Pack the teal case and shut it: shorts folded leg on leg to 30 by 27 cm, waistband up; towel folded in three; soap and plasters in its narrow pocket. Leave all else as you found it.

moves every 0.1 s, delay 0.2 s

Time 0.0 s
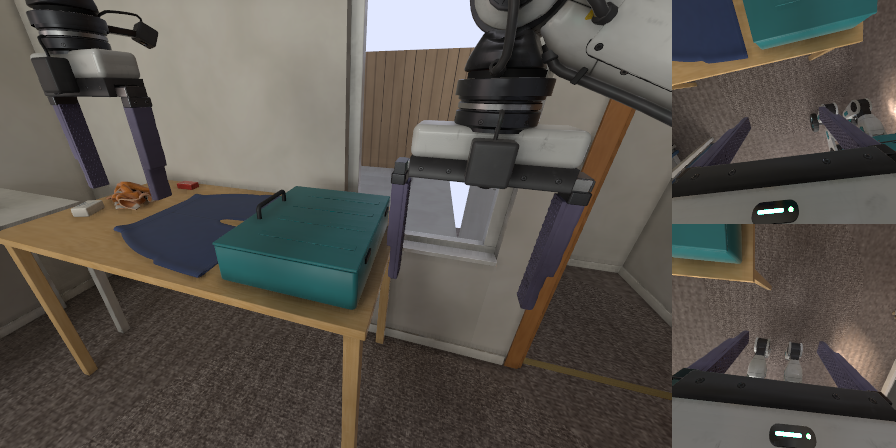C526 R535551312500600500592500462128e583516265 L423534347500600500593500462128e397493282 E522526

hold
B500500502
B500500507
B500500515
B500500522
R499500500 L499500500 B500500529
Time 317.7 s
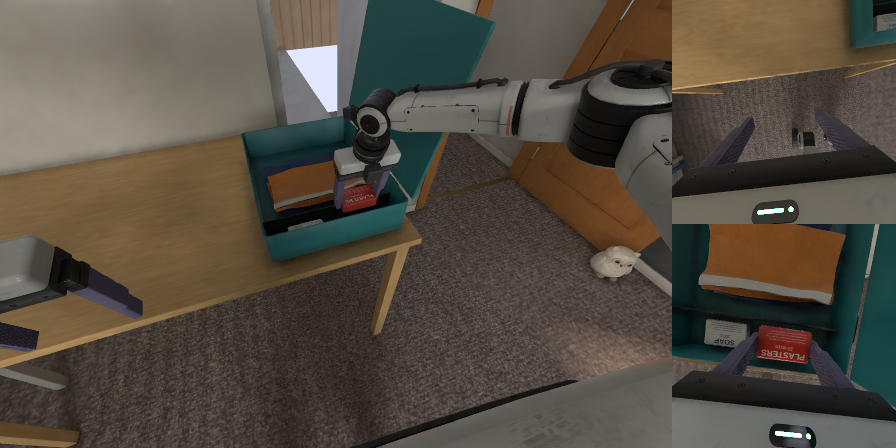C549 R513622376492597523595500532089e575534316 L416591285494599516594500534112e366527222 E486549

R500527500
R500527500
R500526500e493513500
R500520500e492508501
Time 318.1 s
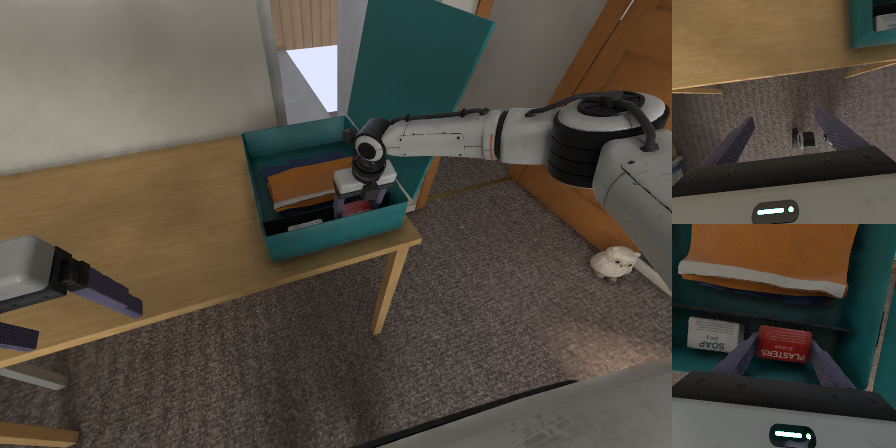C549 R513634376492597523595500532089e573541316 L416591285494599516594500534112e366527222 E486549

R500512500
R500505500
hold
hold
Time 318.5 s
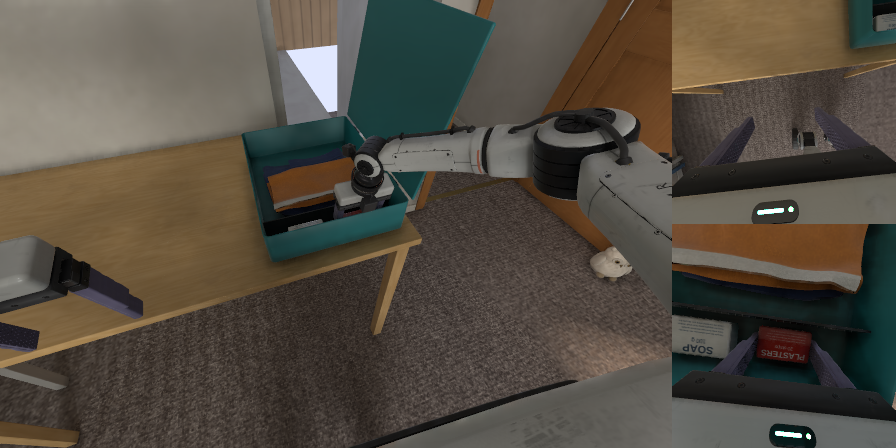C549 R513642376492597523595500532089e570545316 L416591285494599516594500534112e366527222 E486549

R500500500
R500501500499500500517
hold
hold
hold
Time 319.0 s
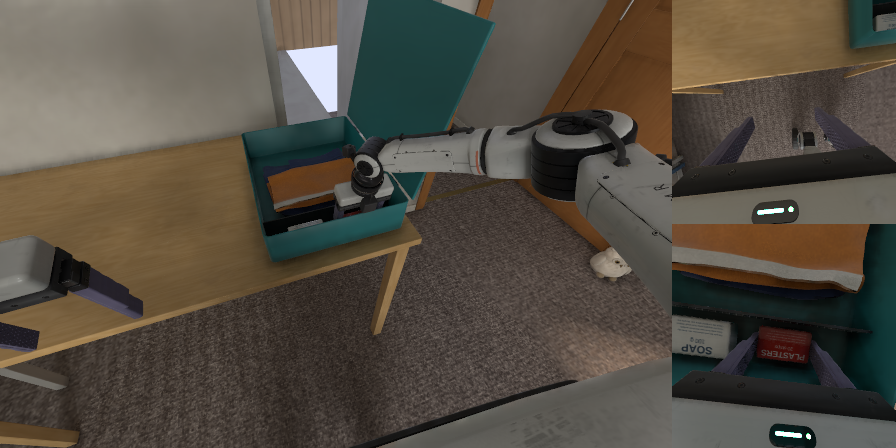C549 R513643376492597523595500532089e570546316 L416591285494599516594500534112e366527222 E486549

hold
hold
R500499500
R500491500
R500481499
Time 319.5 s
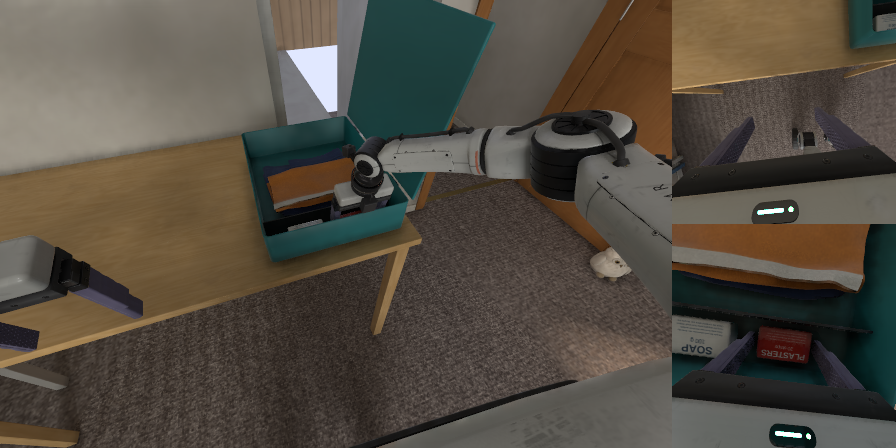C549 R513643376492597523595500532106e570546316 L416591285494599516594500534112e366527222 E486549

R500472499
R501467499
R500465499
R500465498499500499500e505480500
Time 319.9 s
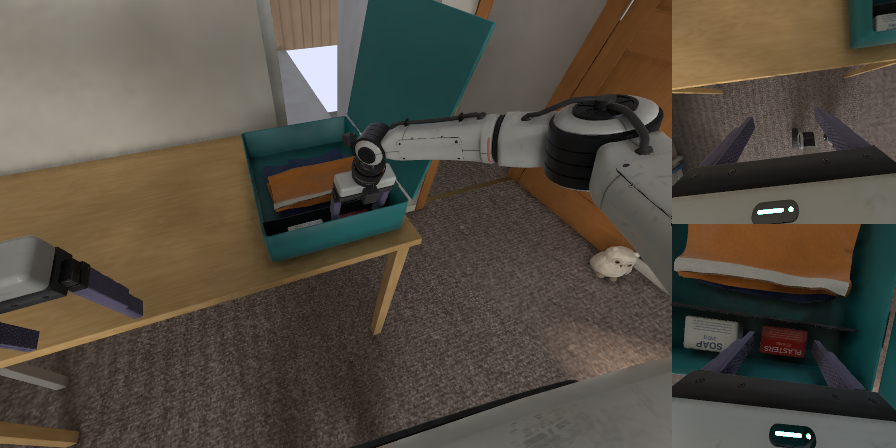C549 R513633376492597523595500532106e572542316 L416591285494599516594500534112e366527222 E486549

R499465497498500499500e501480500
R498465497497500499500e499483500
R498465497496500499500e497485500
R498465497495500499500e494483500
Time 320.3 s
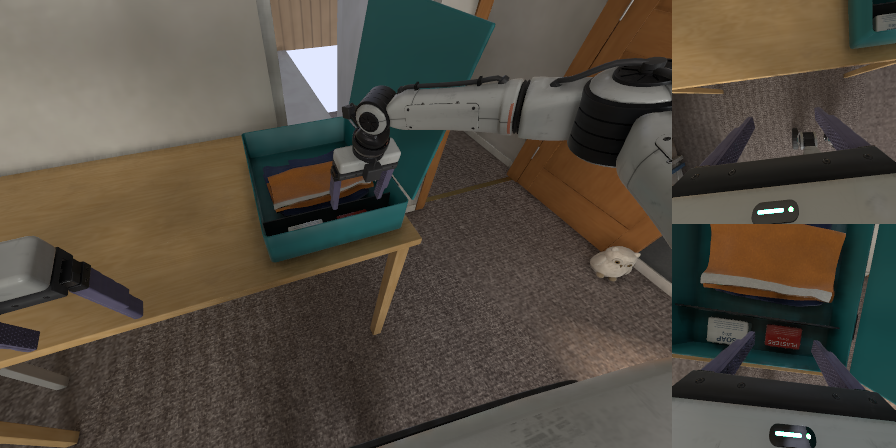C549 R513618375493597521595500532106e575533316 L416591285494599516594500534112e366527222 E486549

R497466497494500498500
R497467498494500498500
R498474498495500498500
R498483498497500499500
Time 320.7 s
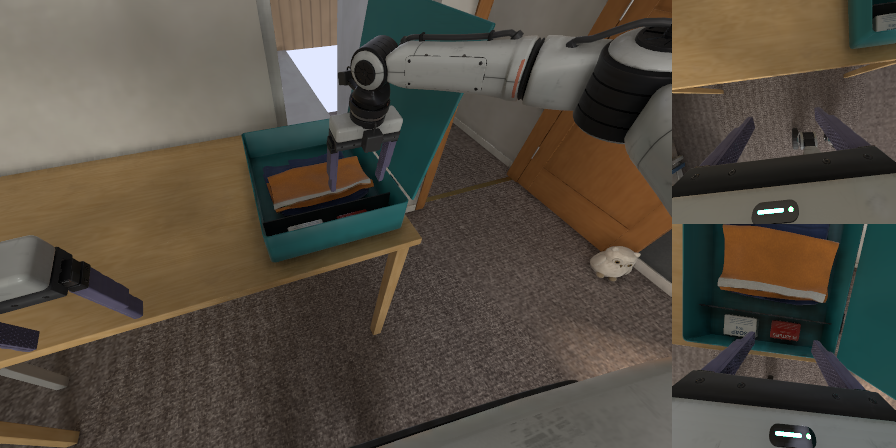C549 R512602374495599514595500532106e572526316 L416591285494598516594500534112e366527222 E486549

R499493499
hold
R500500501
hold
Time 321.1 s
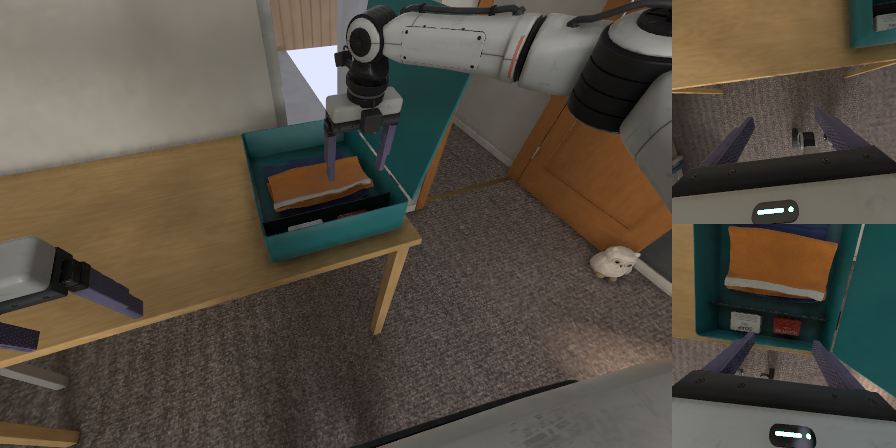C549 R511596373496599510595500532106e569523316 L416591285494599516594500534112e366527222 E486549

R500500498500500500497
R503498489500501503500
R507494480500503507500
R511491470499504511500
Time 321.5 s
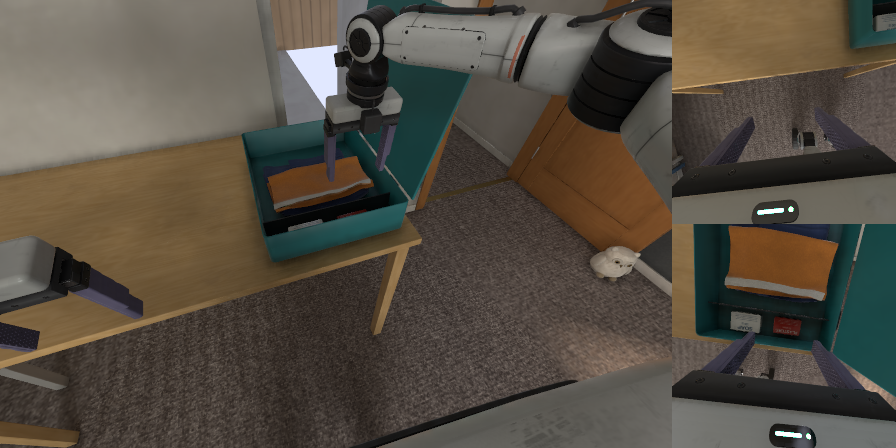C549 R512596372496599510595501532106e570523316 L416591285494599516594500534112e366527222 E486549

R513490464498504513489e554499482
R515490465498504514500e554500477
R517489467499504514495
R518488471498505514500
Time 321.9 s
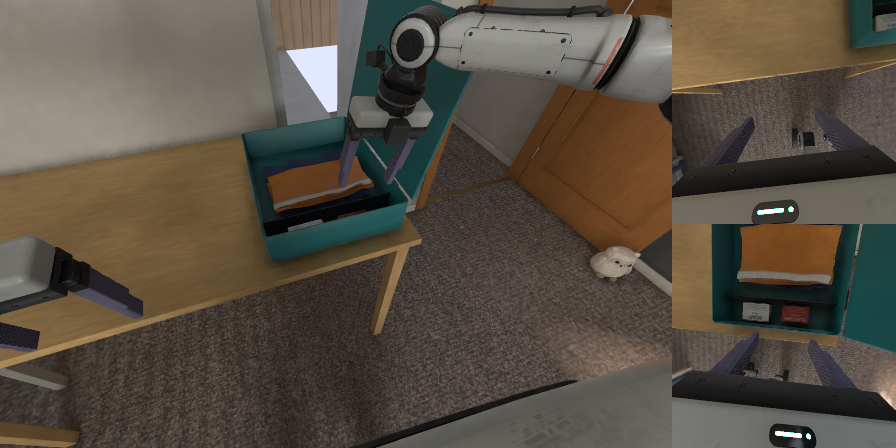C549 R516592359480597511595517526092e589522310 L416591285494599516594500534112e366527222 E486549

R517487476498505515494
R517488482498504514500
R517487487499504514495
R517486493499505514500
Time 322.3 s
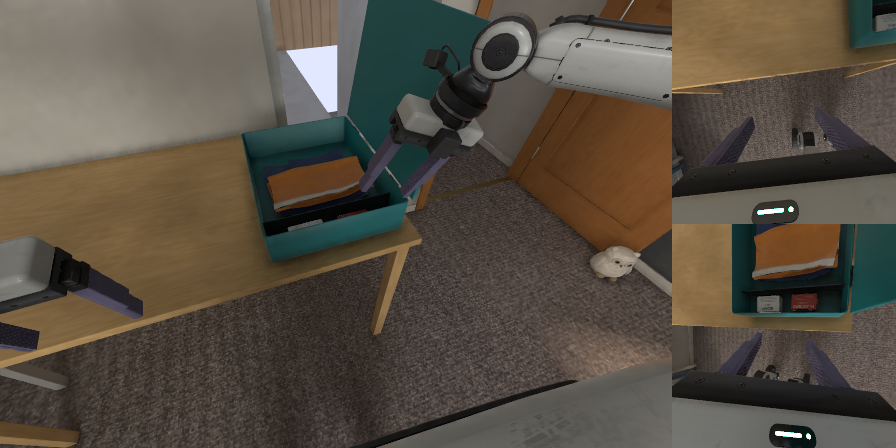C549 R524586347460591512591538519081e611525297 L416591285494599516594500534112e366527222 E486549

R518486497499505514495
R519485500499504514500
R521484502499504514496
R525484504499504513500
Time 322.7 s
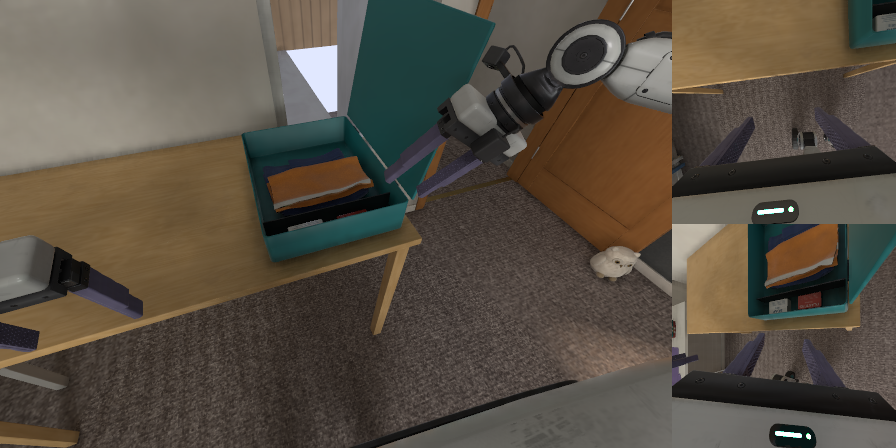C549 R532580344442580515582557512071e624530283 L416591285494599516594500534112e366527222 E486549

R528484505499504513495
R530484505499505514500
R532482507499505514495
R534482508499504514500
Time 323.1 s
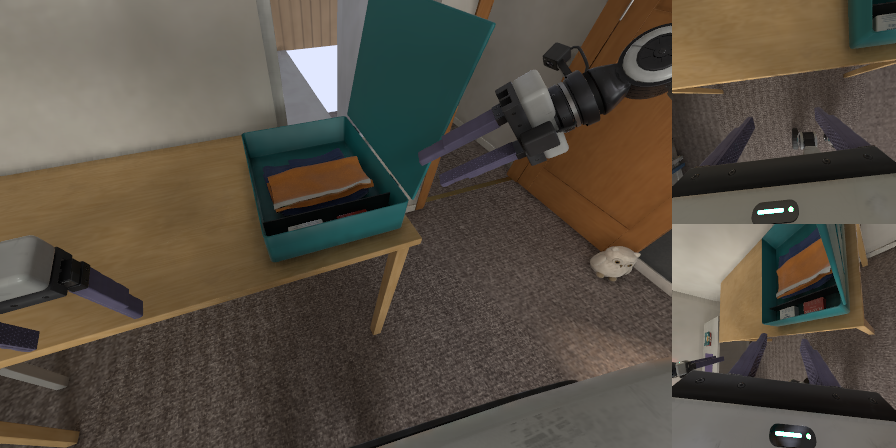C549 R544572346428567519569573506062e631533271 L416591285494599516594500534112e366527222 E486549

R536482509499504514495
R538482510499505514500
R538482511500505513500
R530485509500503510500
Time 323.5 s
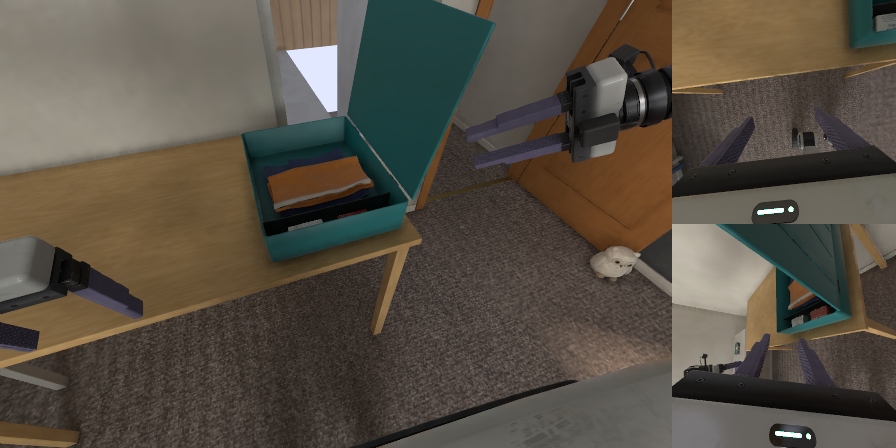C549 R559564349416550524551586501052e634535261 L416591285494599516594500534112e366527222 E486549

R520491506500502506500
R509496504500501503500
R502499501499501501497
R499500500499500500497
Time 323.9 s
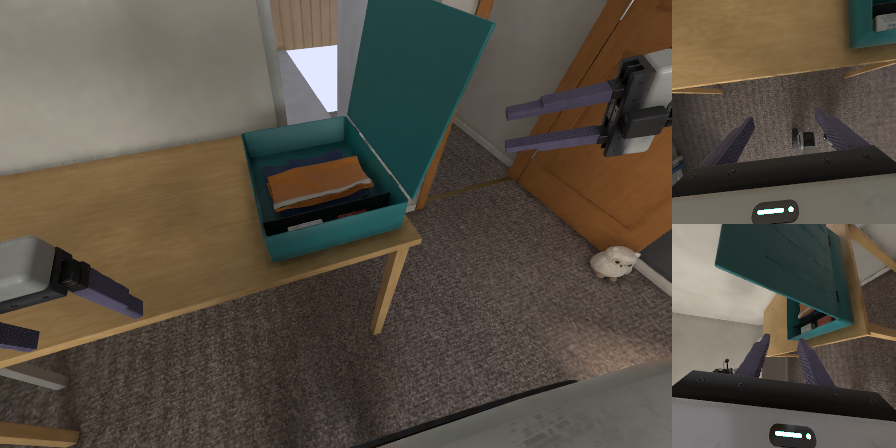C549 R571559353412538528539592499052e635535259 L416591285494599516594500534112e366527222 E486549

R500500500
R500500500500500500497
R500500500500500500497
hold
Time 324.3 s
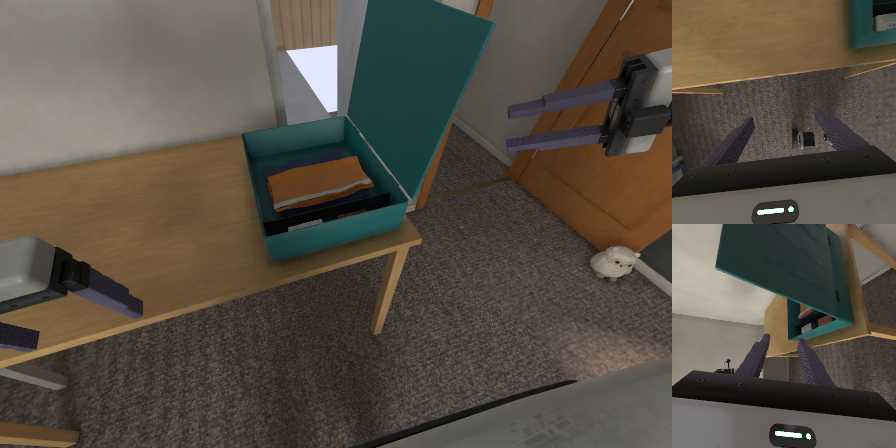C549 R571558353412538528539592499050e635535259 L416591285494599516594500534112e366527222 E486549

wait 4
Re500505499 Le499500500
hold
hold
hold
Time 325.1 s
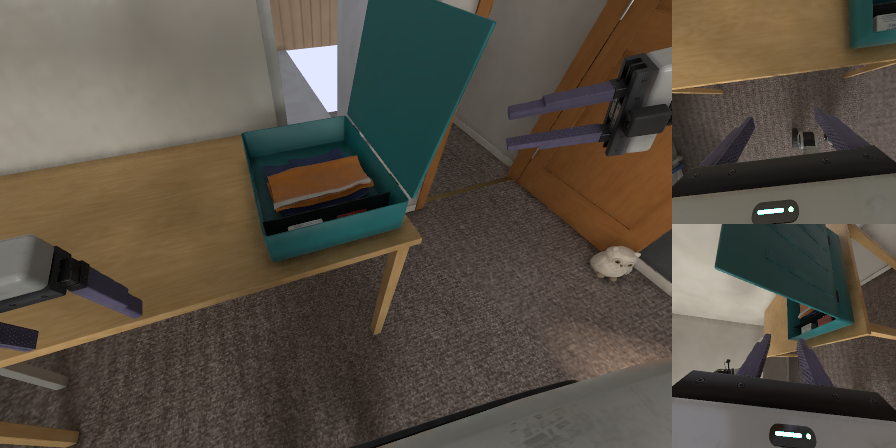C549 R571558353412538528539592499049e635535259 L416591285494598516594500534112e366526222 E486549

hold
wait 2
Re500510500 Le500500501
hold
Re499512501 Le499500500
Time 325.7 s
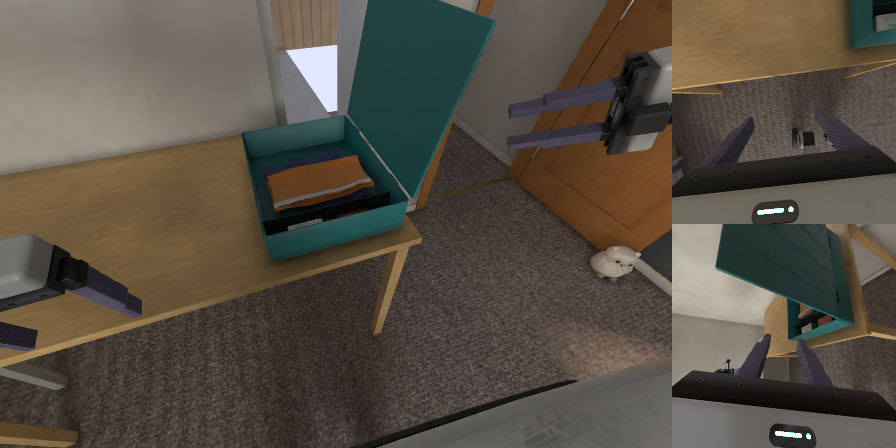C549 R571558353412538528539592498049e635535259 L416590285494599516594500534112e366526222 E486549

hold
R499500500500500500500e498510500
Re499508500
hold
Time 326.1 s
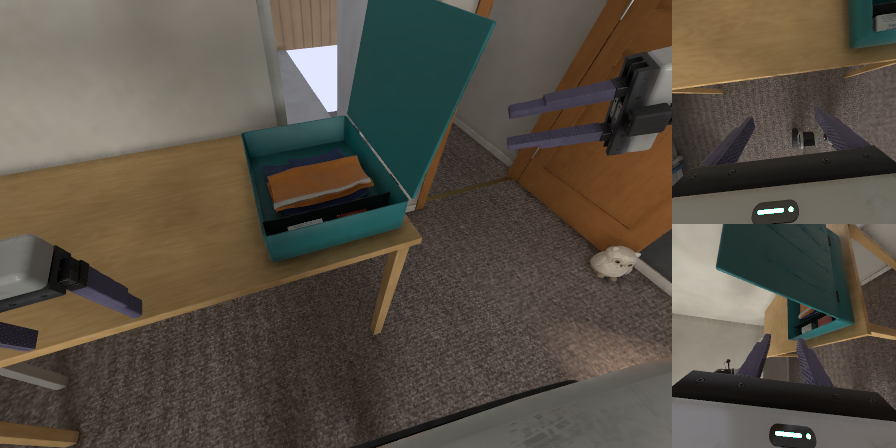C549 R571558353412538528539592498049e634539259 L416591285494599516594500534112e366526222 E486549

hold
hold
hold
R500500501
R501501502501501499500
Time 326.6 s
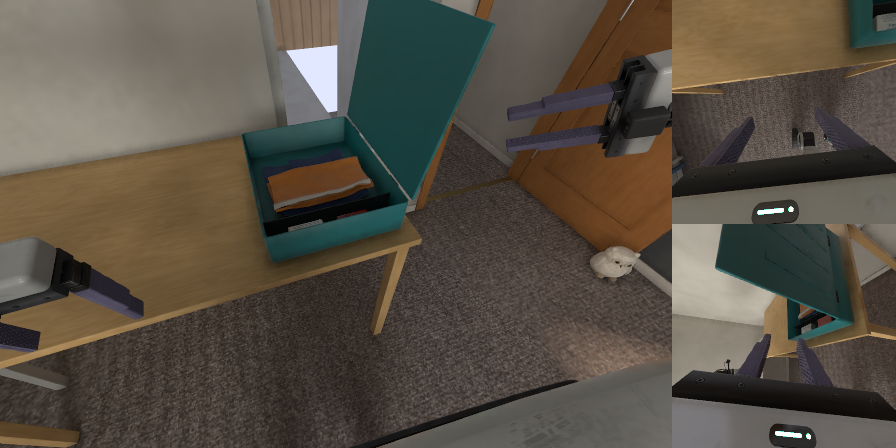C549 R571559353412538528539592498049e634542259 L416592285494599516594500534112e366527222 E486549

R503503506501502498500
R506506511501504496500
R508509516502506494500
R511510521504507493500
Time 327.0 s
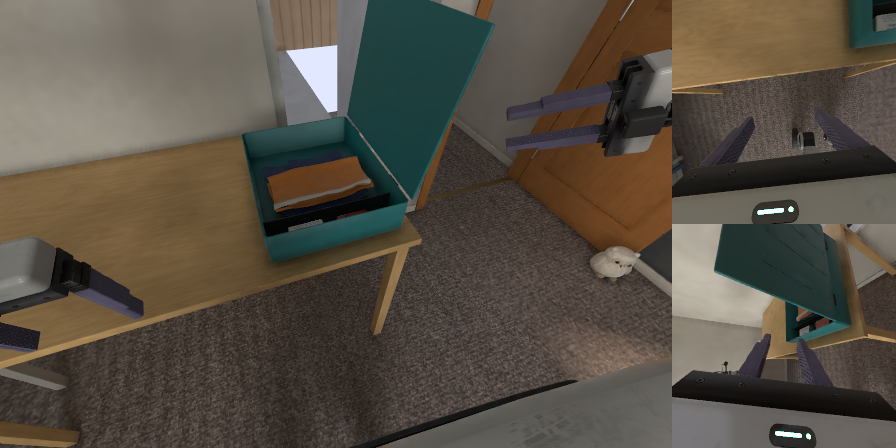C549 R572560355413539530541591499049e634542259 L416591285494599516594500534112e366527222 E486549

R514512526505508491500
R518514530506510489500
R521514533507511487500
R524512536509511486500
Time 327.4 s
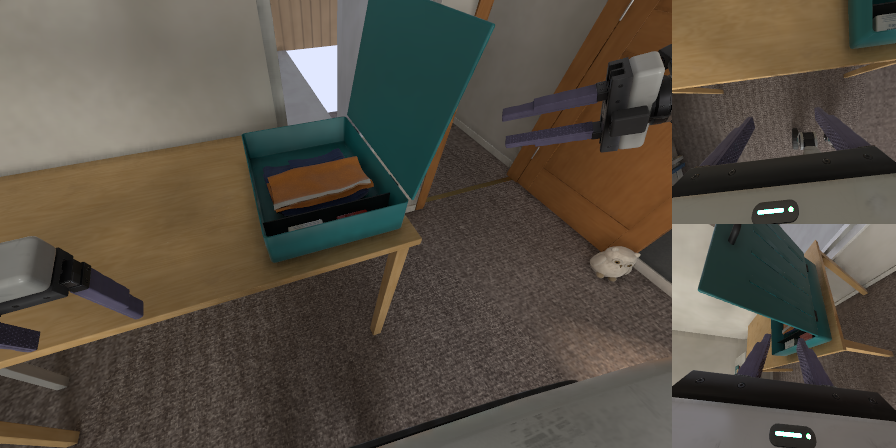C549 R578565365423547542552586499049e634538261 L416591285494599516594500534112e366527222 E486549

R527509539511511484500
R529507542513511483500
R529502543515511481500e497491511
R528497544517510480500
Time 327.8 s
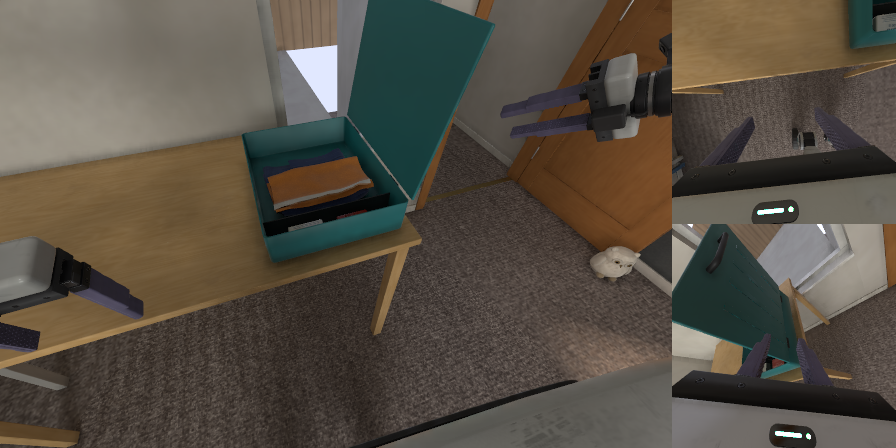C549 R589570381443555561570572500049e633533264 L416591285494599516594500534112e366527222 E486549

R524491544519507479500
R518484543521505478500
R510478541523503479500
R503475537524501482500e491496517
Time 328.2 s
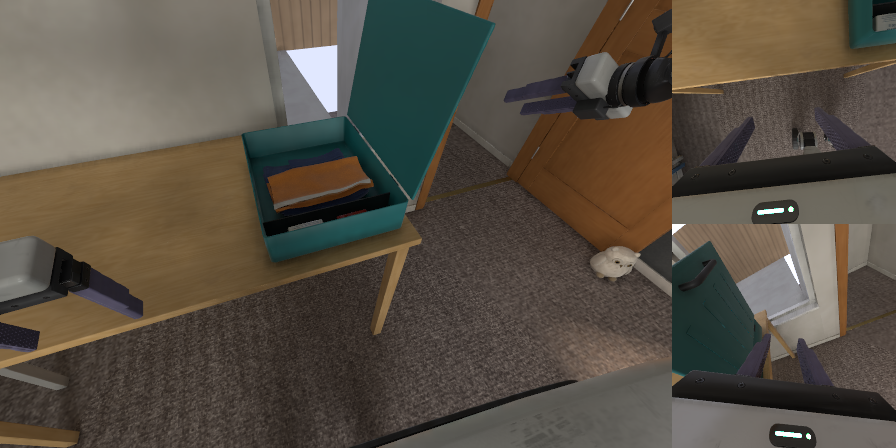C549 R600567400468550580589546507049e630528270 L416591285494598516594500534112e366527222 E486549

R502474529524502488500e495501512
R505476516522502498500e498505504
R505476504519500506500e502508498
R503477497517497511500
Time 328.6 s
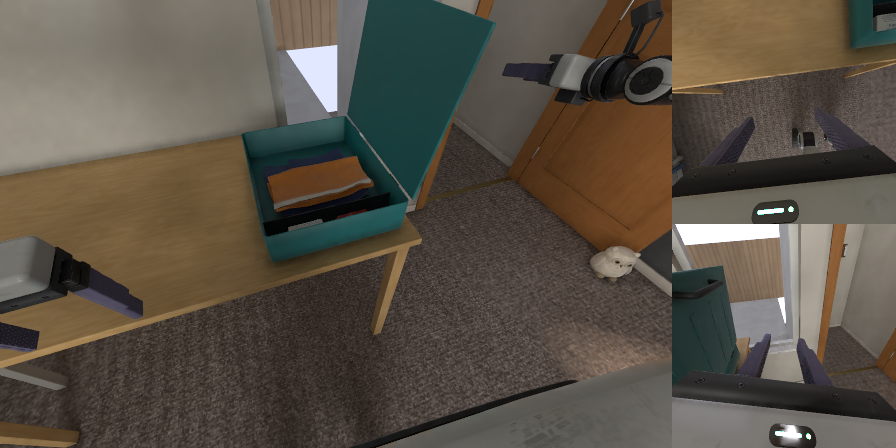C549 R602556414479525595596521516049e627525277 L416591285494599516594500534112e366526222 E486549

R499478494514493515500
R500479493510492519500
R504477494508492521500
R508476494506491522500
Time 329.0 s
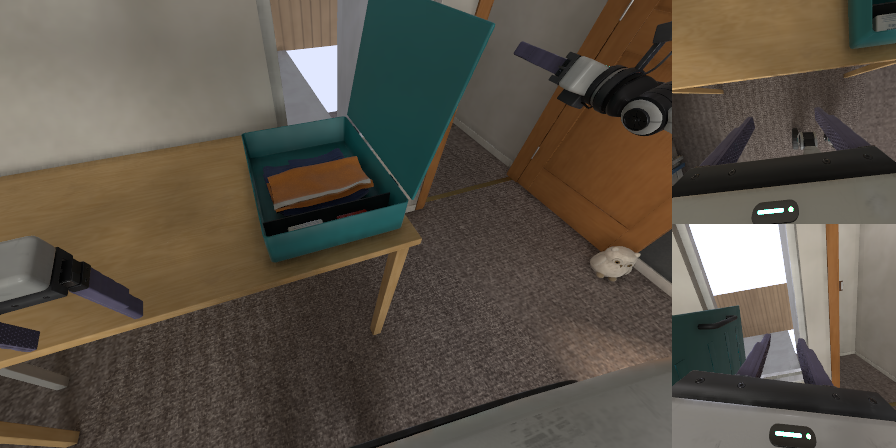C549 R602547413471498596590534528049e628528276 L416591285494599516594500534112e366527222 E486549

R508478492503489522500e499503503
R506480490501487521500e499504503
R504484488500486520500e498503505
R500487486498484519500e497501505
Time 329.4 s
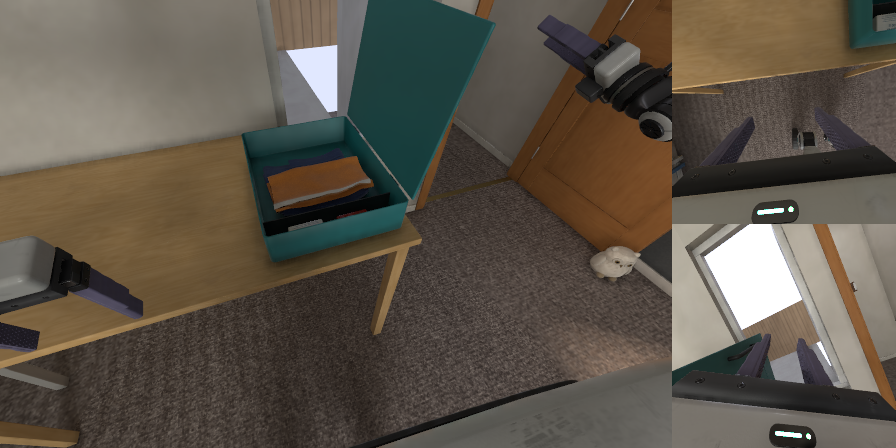C549 R605537410461480590569558543049e627529277 L416591285494599516594500534112e366526222 E486549

R499491483495483517500e499502503
R498494482493482515500e498501502
R497498481492482514500e497501505
R495500481490482513500e497501506
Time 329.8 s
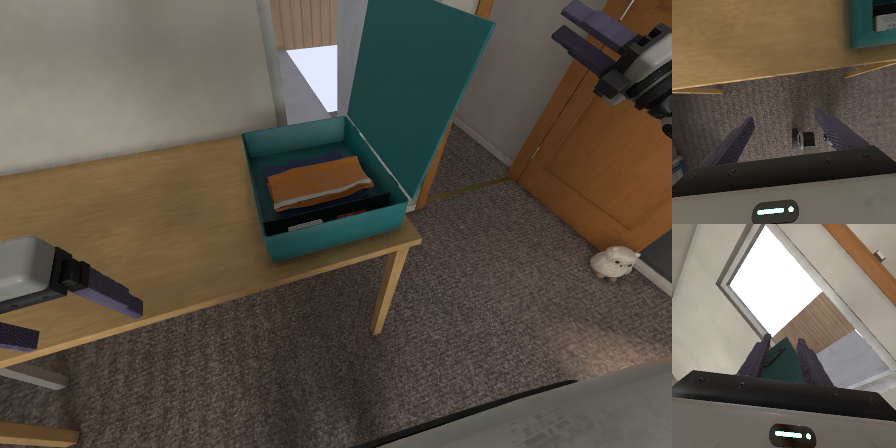C549 R606532403447471580539576553049e627530278 L416591285494599516594500534112e366527222 E486549

R495503480488482511500e498502503
R495505479487483509500
R496506479487484508500
R496507480486485507500
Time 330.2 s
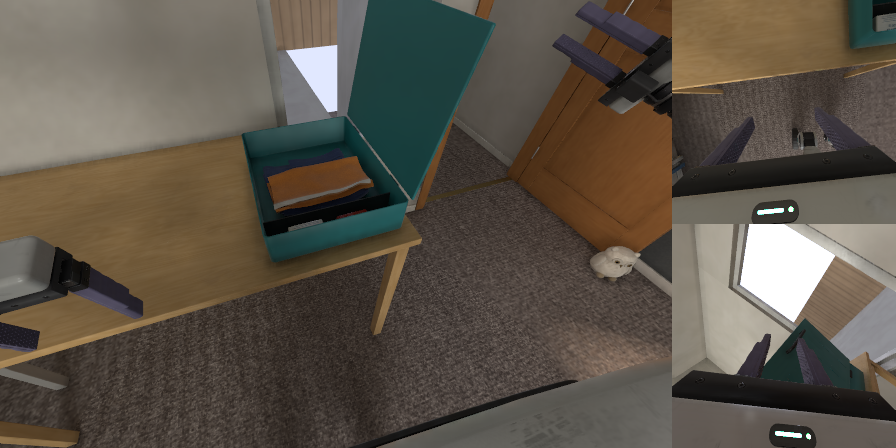C549 R604532394432472568509589546049e626531280 L416591285494599516594500534112e366527222 E486549

R497508482486486506500
R498508482486487505500
R498508483486489504500
R498508485487491503500
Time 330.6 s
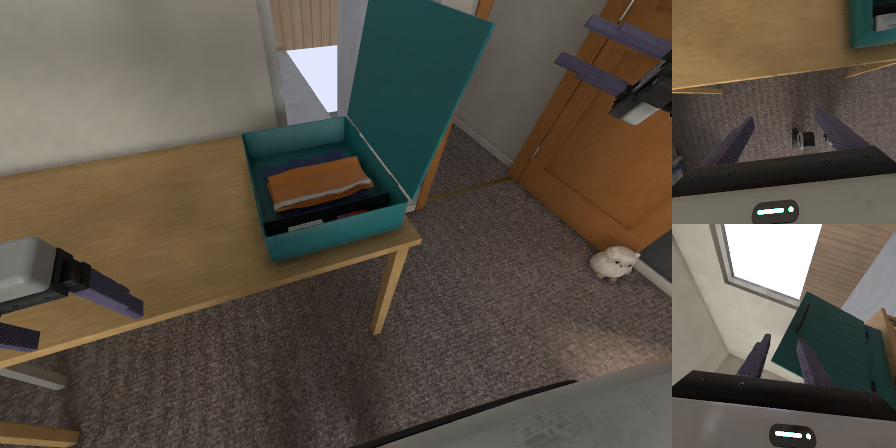C549 R602536385421478557492596525049e625531281 L416591285494599516594500534112e366527222 E486549

R499507486489492502500e500503502
R500506488491493502500e500506502
R500505491492494502500e498504502
R500504492493495501500e498501502
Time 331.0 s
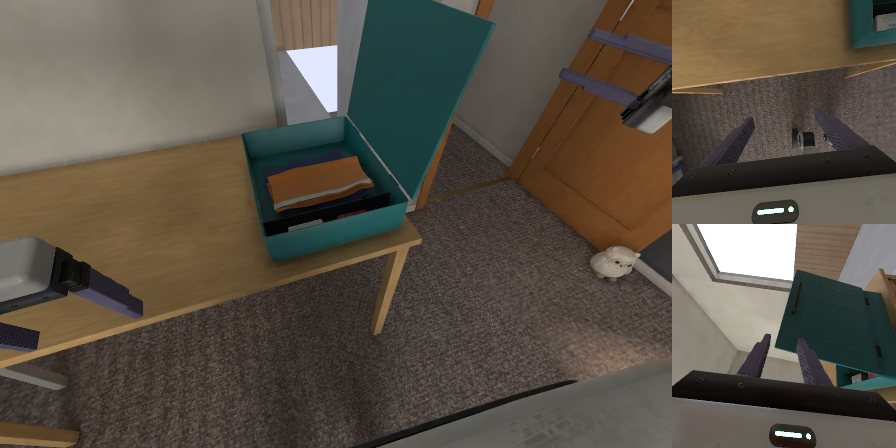C549 R602539379414485549485599505049e625531282 L416591285494599516594500534112e366526222 E486549

R499503494495497500500e500499502
R500502497497498500500
R500500499
hold
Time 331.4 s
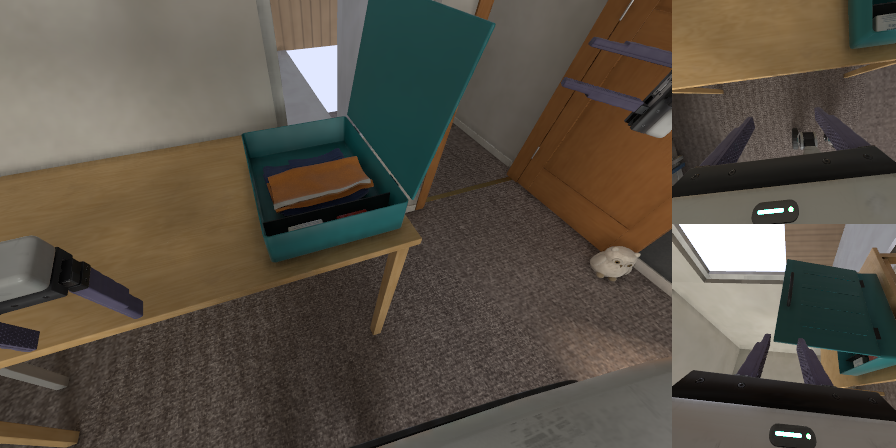C549 R602541375412488545484599495049e624532282 L416591285494599516594500534112e366527222 E486549

hold
hold
B506500500
B518500500
B532500500
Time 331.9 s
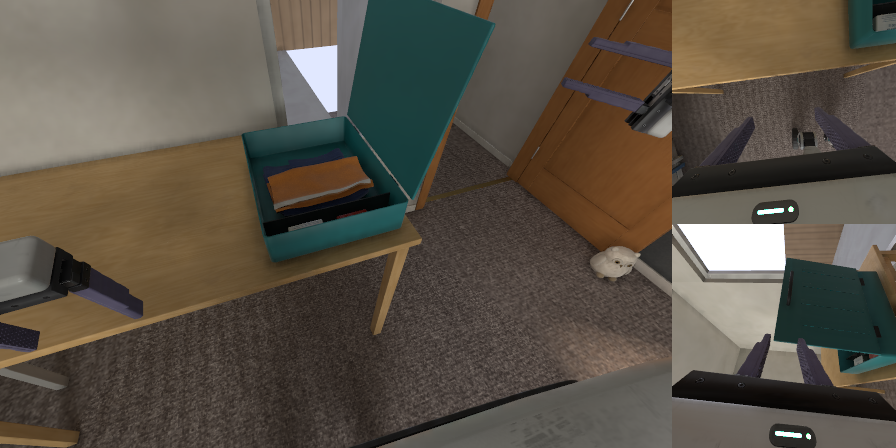C549 R602541375411488544484599494049e624532283 L416591285494598516594500534112e366527222 E486549

B544500500
B553500500
B558500500
B559500500
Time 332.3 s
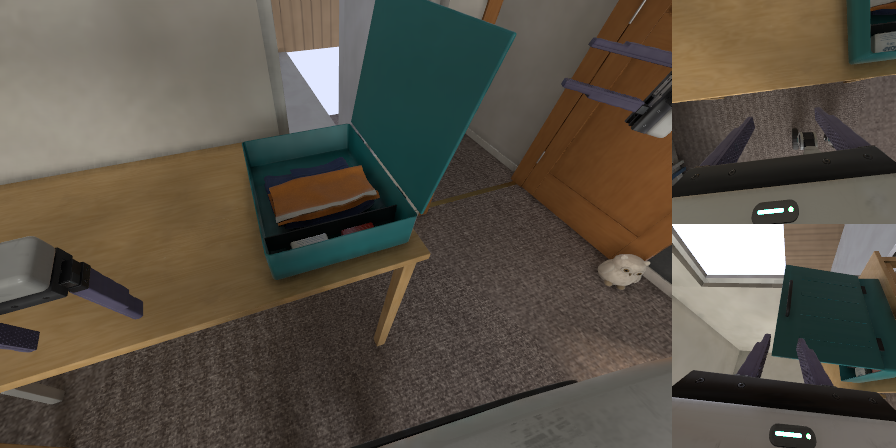C549 R602541375411488545484599494049e625532280 L416591285494598516594500534112e367527219 E486549

B555500499
B547500499
B537500500
B524500500
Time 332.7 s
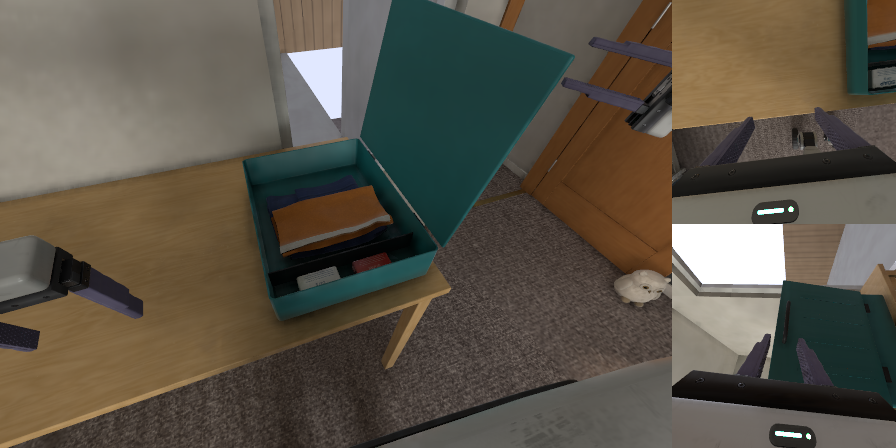C549 R602541375411488544484599494049e625532280 L416591285494599516594500534112e367526219 E486549

B510500500
hold
hold
hold
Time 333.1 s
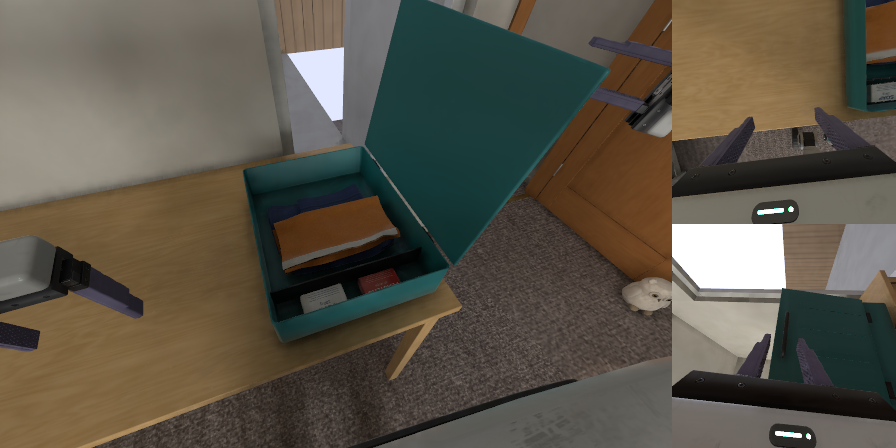C549 R602541375411488544484599494049e624532282 L416591285494599516594500534112e366526222 E486549

hold
hold
hold
R500500500504501498500
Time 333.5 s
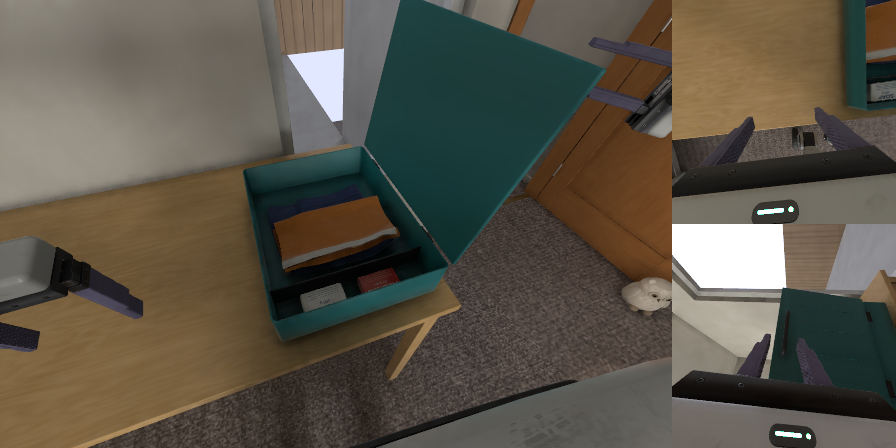C549 R602541375411488544484599494049e624532283 L416591285494599516594500534112e366527222 E486549

R499500500509501496500
R499500500513501494500e501505498
R498500501515502492500
R499500501516503492500
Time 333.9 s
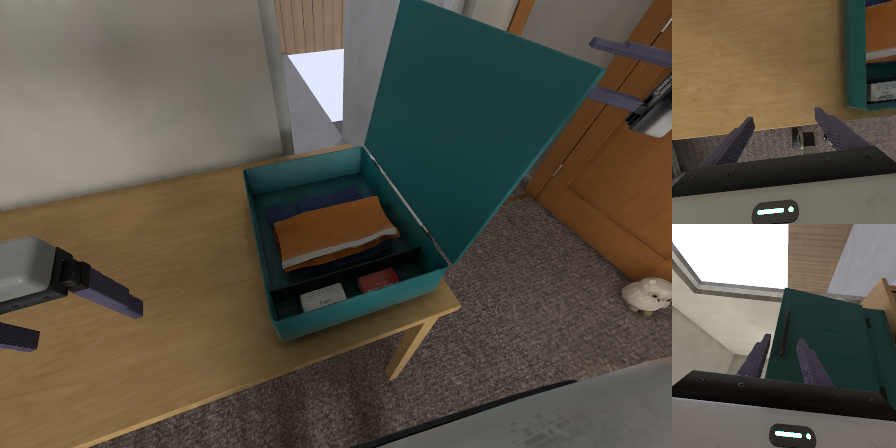C549 R601541375411488544488599503049e624532282 L416591285494599516594500534112e366527222 E486549

R497499500516502492500
R497500500516502492500
R497500501516502492500
R497500501516502492500
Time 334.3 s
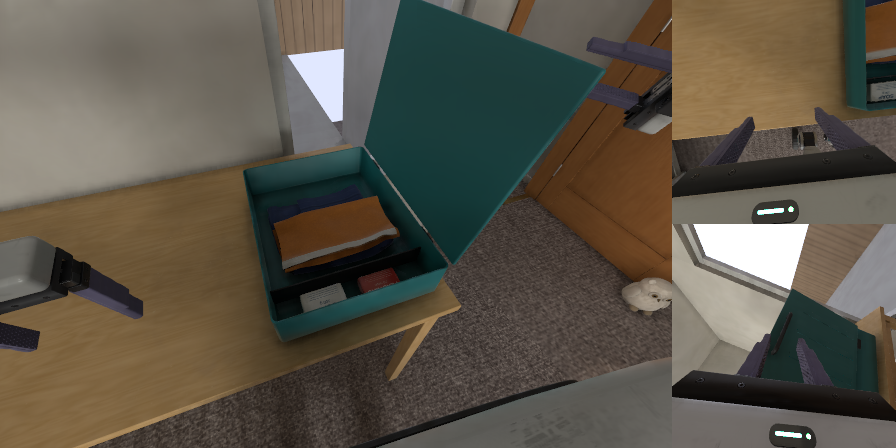C549 R600541376411488544501596528049e625533281 L416591285494599516594500534112e366527222 E486549

R496500501516502492500
R497500501516502492500
R497500501516502492500
R496500501516503492500
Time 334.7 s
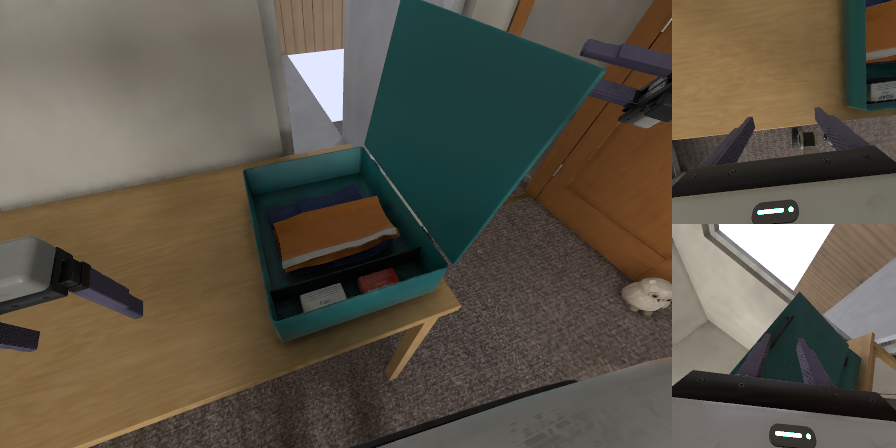C549 R599541376411488544514585551049e625533281 L416591285494599516594500534112e366527222 E486549

R496500501516503492500
R495500501516502492500
R495500501516502492500
R495500501516502492500
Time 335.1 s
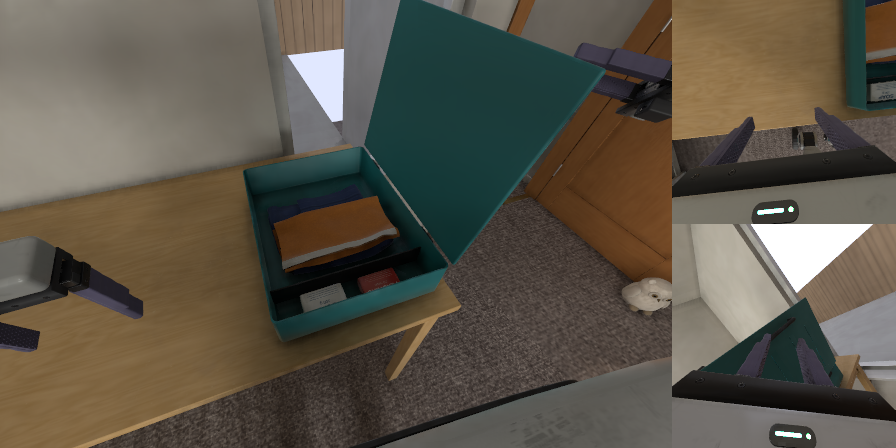C549 R597541377411488545526567569049e626534280 L416591285494599516594500534112e366527222 E486549

R496500501516502492500
R495500502516502492500
R494500502516502492500
R494500501516502492500
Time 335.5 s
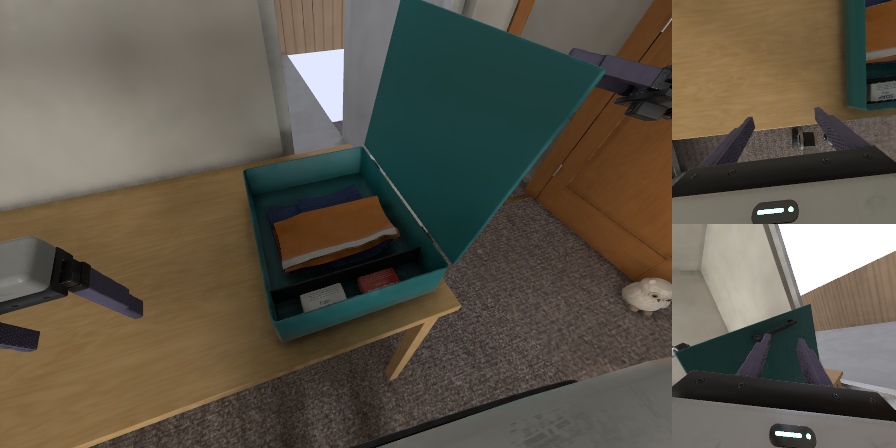C549 R595541377411488544535544583049e626534280 L416591285494599516594500534112e366527222 E486549

R495500501516503492500
R495500501516503492500
R495500501516502492500
R494500502516502492500
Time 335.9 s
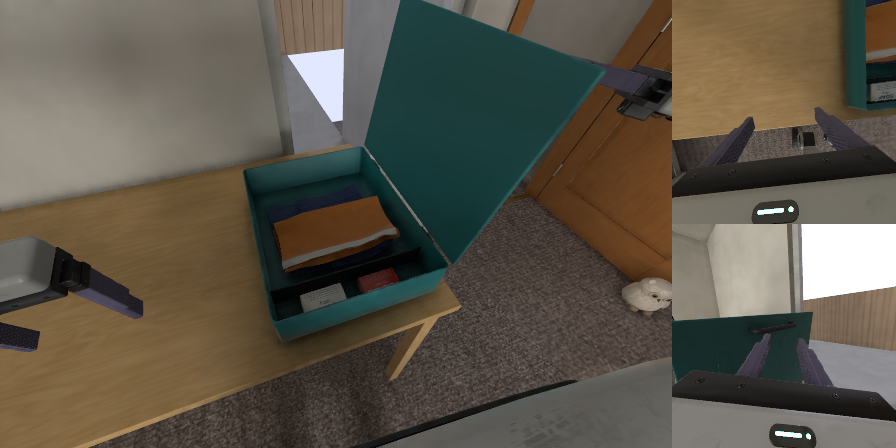C549 R593540378411488545542517589049e626534279 L416591285494599516594500534112e366527222 E486549

R493500502516502492500
R494500501516502492500
R494500501516502492500
R494500502516502492500
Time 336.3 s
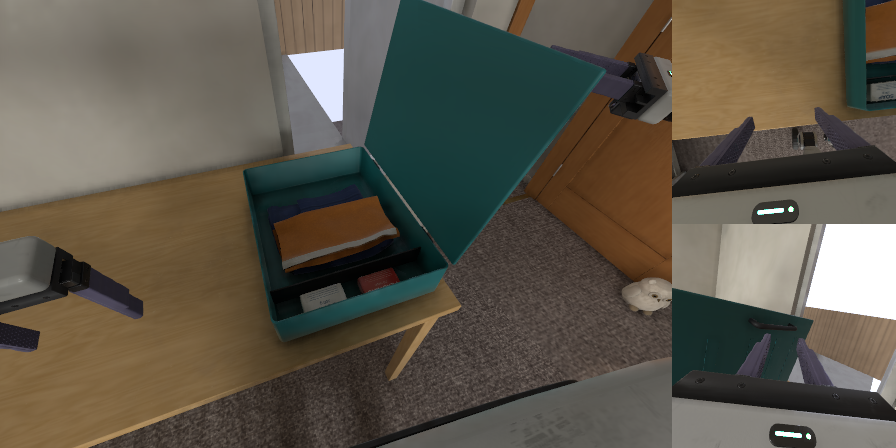C549 R590540378411488544546489588049e627534278 L416591285494599516594500534112e366527222 E486549

R494500502516502492500
R493500502516502492500
R493500502516502492500
R493500501516502492500
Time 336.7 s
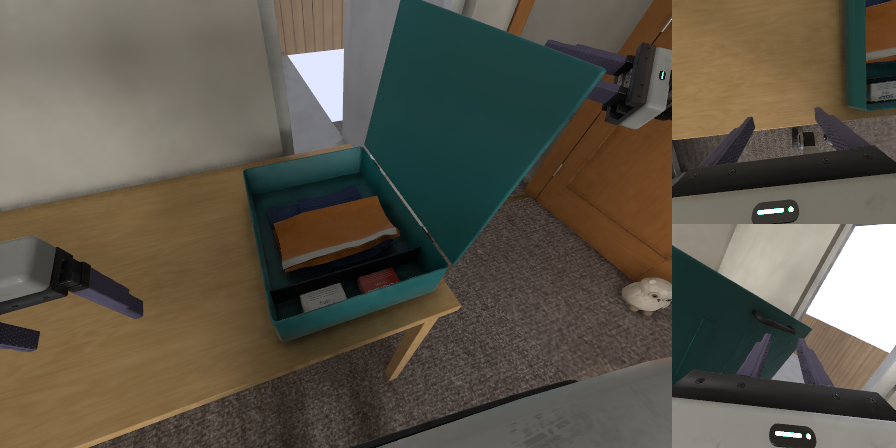C549 R587540379411488544545462581049e627535278 L416591285494599516594500534112e366527222 E486549

R493500501516503493500
R494499502516503493500
R494500502516502492500
R492500502516502492500
